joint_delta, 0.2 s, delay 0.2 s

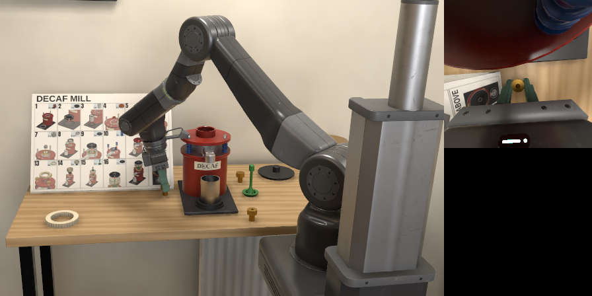R joints -40 62 64 -10 62 137, 577 310 30, 0 -21 -98, -100 1 0, 25. Torso joints 491. Base. Camera -926 435 652, 93 -18 -32, -18 -98 3

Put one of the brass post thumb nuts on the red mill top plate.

R500489503501503499492 B500500500
